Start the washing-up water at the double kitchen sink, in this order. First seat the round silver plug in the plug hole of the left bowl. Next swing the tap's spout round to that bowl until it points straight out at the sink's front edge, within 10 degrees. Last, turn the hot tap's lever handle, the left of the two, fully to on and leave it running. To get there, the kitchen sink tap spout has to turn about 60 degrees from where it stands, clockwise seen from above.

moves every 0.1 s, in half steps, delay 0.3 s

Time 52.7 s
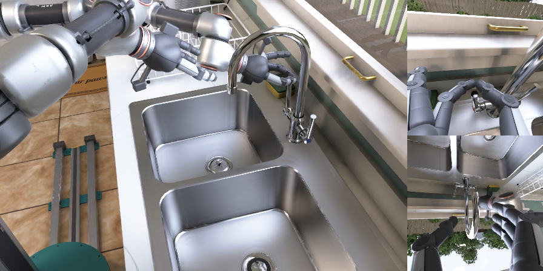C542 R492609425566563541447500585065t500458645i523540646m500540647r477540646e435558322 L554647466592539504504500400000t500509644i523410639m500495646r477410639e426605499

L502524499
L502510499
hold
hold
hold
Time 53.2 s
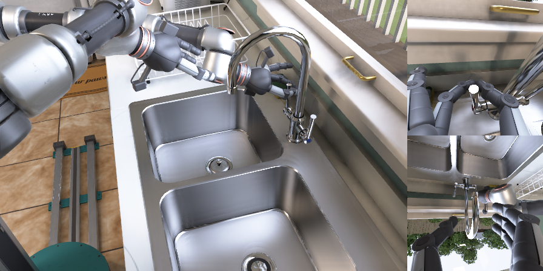C542 R492609425566563541447500585065t500458645i523540646m500540647r477540646e435558322 L556656465592538504504500400000t500509644i523410639m500495646r477410639e426612490

L496500500
L491500500
L484498500499498503500
L476498498
L469502497500500504500m500504498
L462504494500500509500t500486494i500499499m500521489r500499499
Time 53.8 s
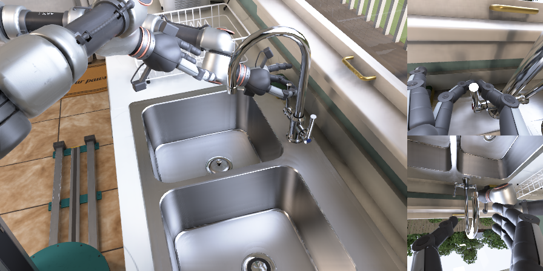C542 R492609425566563541447500585065t500458645i523540646m500540647r477540646e435558322 L555656465592538504505500400000t500509644i523409639m500495646r477410639e426611494

L459506493500500512500t500475486i500501501m500535475r500501501
L460510495500500512500t500470481i500504502m500541467r500505503
L463516496499500510500i500506504m500537469r500507504
L465520495499500510500i500505503e497488520
Re503506498 L468524495500500512500i500506503r500506503e498494513
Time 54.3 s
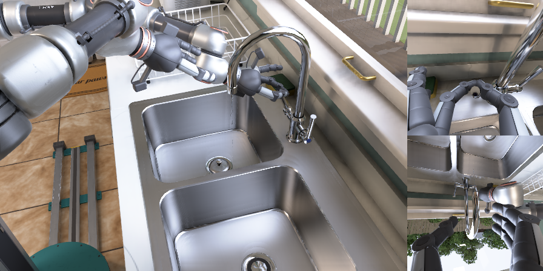C542 R492609425566563541447500585065t500458645i523540646m500540647r477540646e435558322 L546657464590544505505500400000t500508644i523409639m500499644r477410639e425607503

L471528498500500512500t500471482i500504502m500538469r500506503
L477532497500500512500i500504502
L483532498499500510500i500504502m500539468r500504502
L486530499499500507500
L491526500
